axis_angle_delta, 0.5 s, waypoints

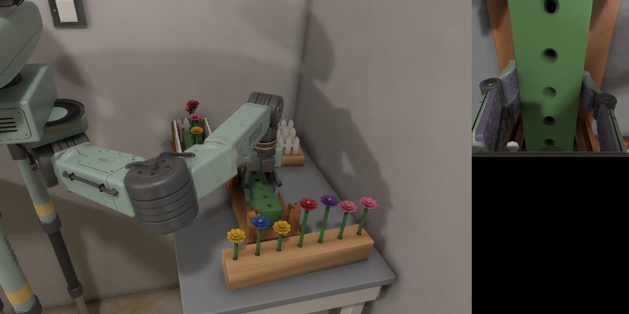R 682 -18 62, 3 0 -100, -100 -1 -3, 58. Camera 432 -716 662, 21 81 -55, 97 -23 3

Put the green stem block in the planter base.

position: 0.0 0.0 -0.6; rotation: 0.44 -0.89 -0.12 0.1; gripper: 5.2
